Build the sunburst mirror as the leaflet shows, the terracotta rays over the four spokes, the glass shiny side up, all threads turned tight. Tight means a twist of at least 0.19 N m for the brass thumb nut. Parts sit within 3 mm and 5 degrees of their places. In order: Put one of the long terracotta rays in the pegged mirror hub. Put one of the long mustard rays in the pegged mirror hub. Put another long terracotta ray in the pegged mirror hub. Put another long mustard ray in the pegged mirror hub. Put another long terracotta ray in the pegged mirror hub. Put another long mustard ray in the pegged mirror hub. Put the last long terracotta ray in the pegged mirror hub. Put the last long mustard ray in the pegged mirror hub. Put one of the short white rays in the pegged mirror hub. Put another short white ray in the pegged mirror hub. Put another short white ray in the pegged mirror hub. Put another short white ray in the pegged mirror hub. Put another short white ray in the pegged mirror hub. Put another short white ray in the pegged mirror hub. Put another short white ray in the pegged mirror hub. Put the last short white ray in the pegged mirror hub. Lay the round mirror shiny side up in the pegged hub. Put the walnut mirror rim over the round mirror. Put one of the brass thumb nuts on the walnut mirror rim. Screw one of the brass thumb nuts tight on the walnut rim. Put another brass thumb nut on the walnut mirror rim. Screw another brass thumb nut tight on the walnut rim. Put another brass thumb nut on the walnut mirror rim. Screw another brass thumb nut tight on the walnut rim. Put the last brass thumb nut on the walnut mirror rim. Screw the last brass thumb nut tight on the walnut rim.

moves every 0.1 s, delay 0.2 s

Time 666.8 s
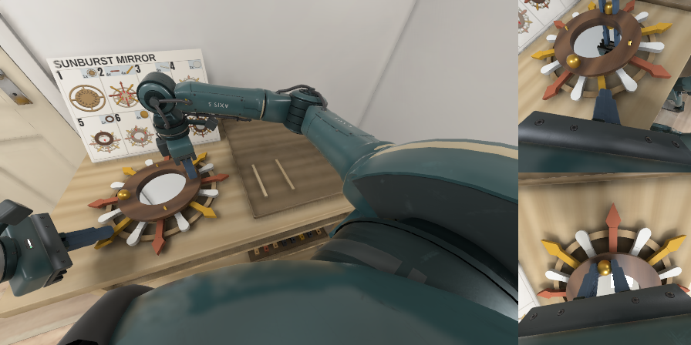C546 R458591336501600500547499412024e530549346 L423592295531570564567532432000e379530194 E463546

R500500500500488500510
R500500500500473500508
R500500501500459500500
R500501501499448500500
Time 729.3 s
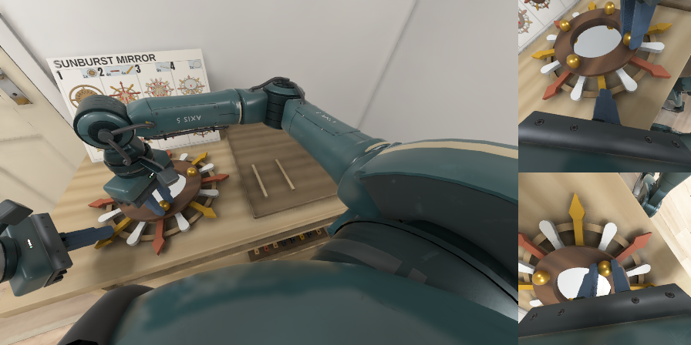C546 R449590308500600500467500406024e516543342 L423592296532570564567532432000e379530194 E463546

R500501501500558500500
R500501502500558499500
R500501502500558499500
R501501502501558500500
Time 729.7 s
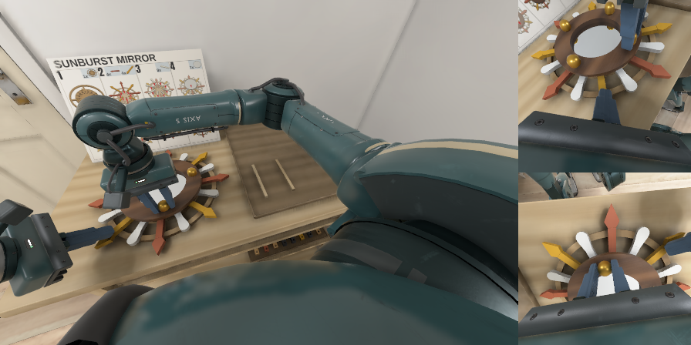C546 R449590308500600499406500465024e516544342 L423592296532570564567532432000e379530194 E463546

R501501502501558499500
R501501502500558499500
R501501502500558499500
R502501501500558499500
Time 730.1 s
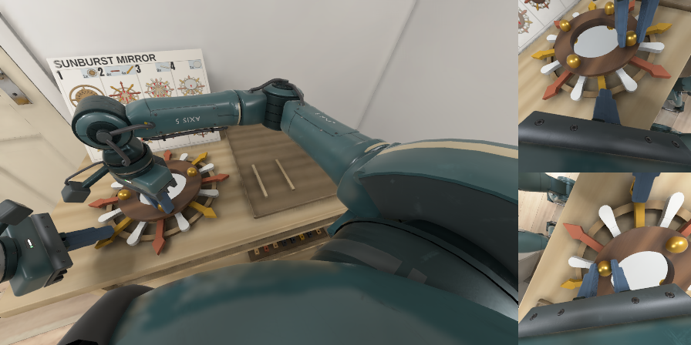C546 R449590308500600500413500550024e516544342 L423592296532570564567532432000e379530194 E463546

R502501501500558499500
R502501501500558499500
R502501501500558499500
R502501501500558499500
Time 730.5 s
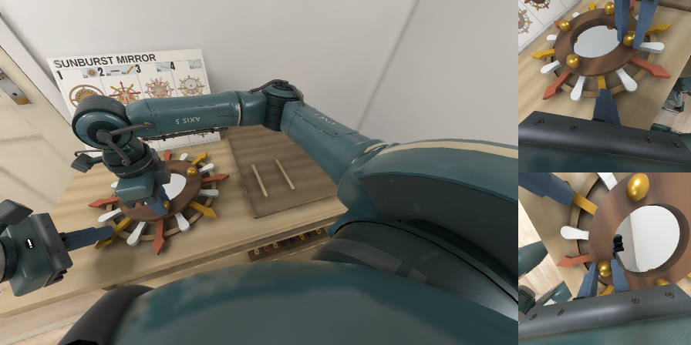C546 R449590308500600500483500599024e516545341 L423592296532570564567531432000e379530194 E463546

R502501500500558499500
R502501500499558499500
R502501500499558499500
R502501500500558499500
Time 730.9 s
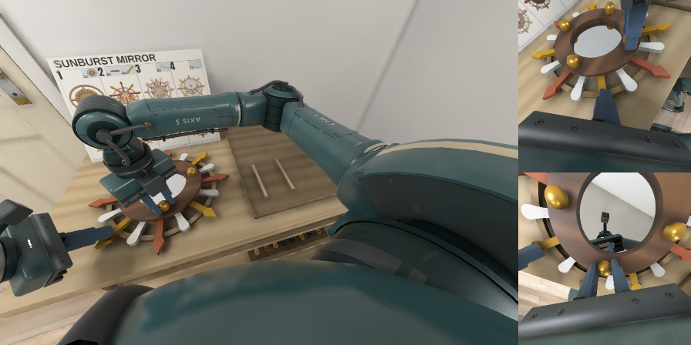C546 R449590308500600500565500576024e516545341 L423592296532570564567532432000e379530194 E463546

R501501500500557499500
R501501500500557500500
R501501500500556500500
R501501500499546500500
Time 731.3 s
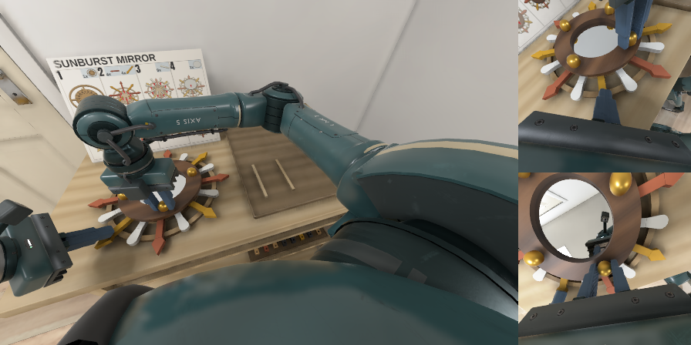C546 R449590308500600500600500499024e516546341 L423592295532570564567532432000e379530194 E463546

R500501500499533500500
R500501500500518499500
hold
hold
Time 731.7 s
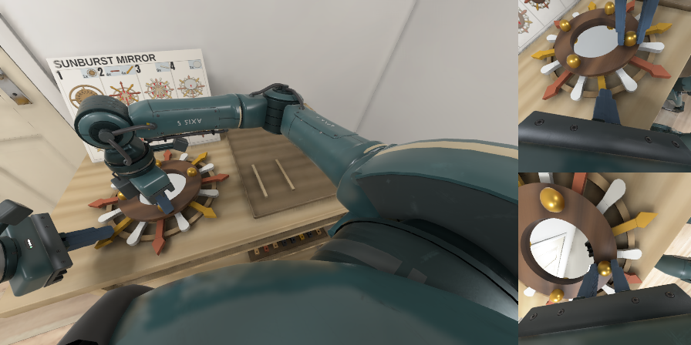C546 R449590308500600499577500436024e516547341 L423592296532570564567532432000e379530194 E463546

R500501500500488500510
R500501500500474500508
R500501500500459500500
R500500500500448500500
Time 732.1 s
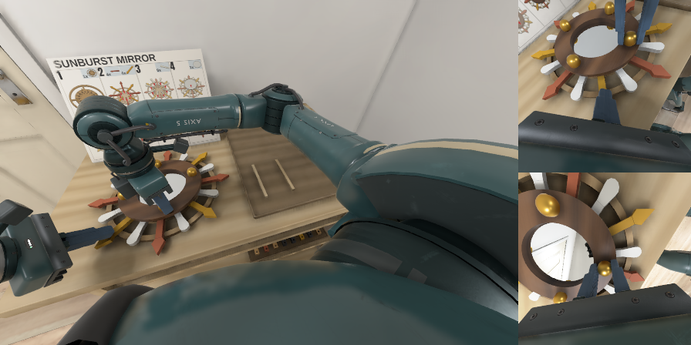C546 R449590308500600500578500437024e516546341 L423592296532570564567532432000e379530194 E463546

R500499500500443500500
R500500500500442500500
R499500500500442500500
R499500500500443500500
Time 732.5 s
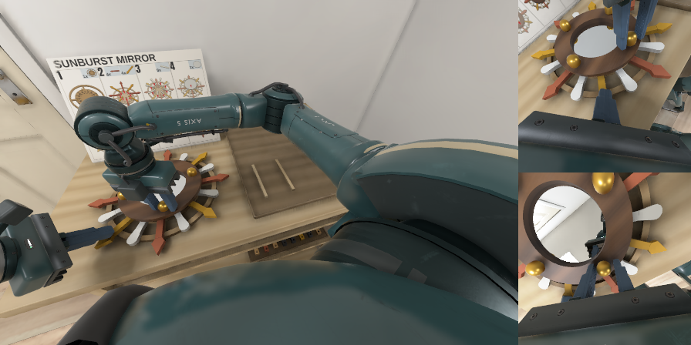C546 R449590308500600500600500505032e516546341 L423592296532570564567532432000e379530194 E463546

R500500500500443500500
R500500500500442500500
R500500500500442500500
R500500500500442500500
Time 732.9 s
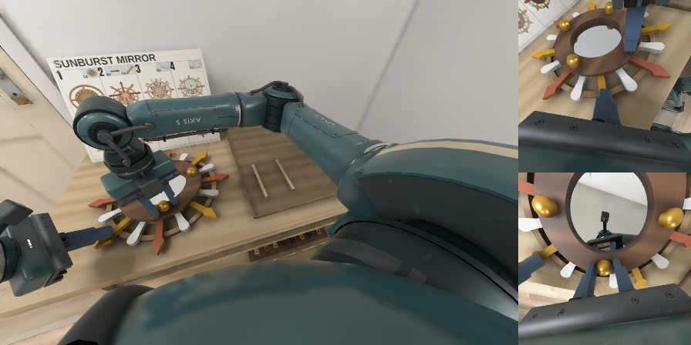C546 R449590308500600500561500580032e516545341 L423592296532570564567532432000e379530194 E463546

R500501500500442500500
R500501500500442500500
R500500501500443500500
R499500501500443500500
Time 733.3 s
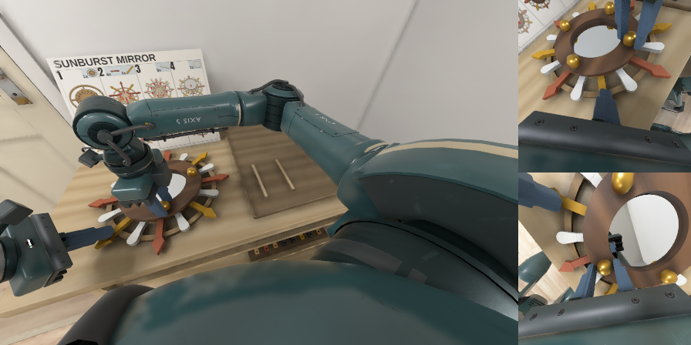C546 R449590308500600500477500597032e516545342 L423592296532570564567532432000e379530194 E463546

R499500500500442500500
R500500499500442500500
R500500500500442500500
R500500501500442500500
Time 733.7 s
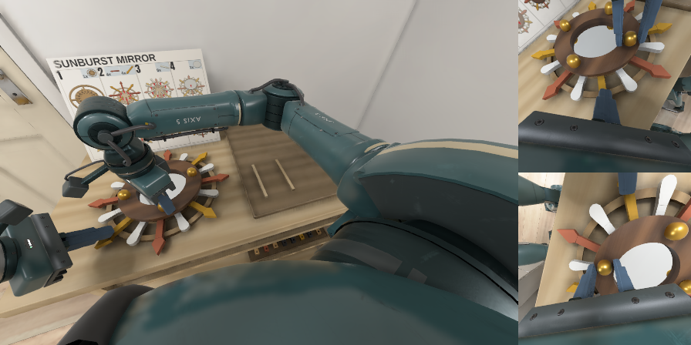C546 R449590308500600500411500545032e516544342 L423592296532570564567532432000e379530194 E463546

R500500500500443499500
R500500500500443499500
R499500500500442500500
R499500501500442500500
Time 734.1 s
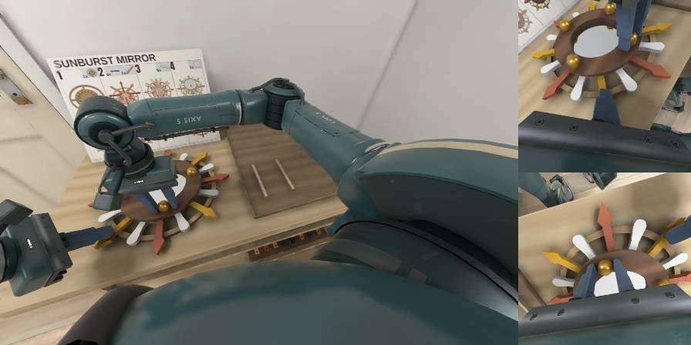C546 R449590308500600500408500460032e516544342 L423592296532570564567532432000e379530194 E463546

R500500500500442500500
R500501500500444500485
R500501500500455500500
R500500500500470500500
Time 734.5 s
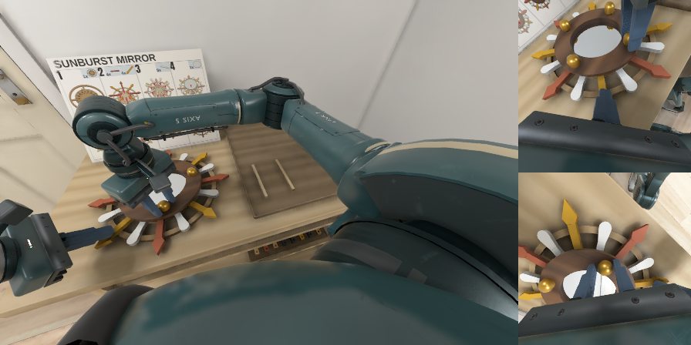C546 R449590308500600500472500404032e516543342 L423592296532570564567532432000e379530194 E463546

R500500501500494500500
R500500500500519500500
R500500500500540500500
R500500501500552500490
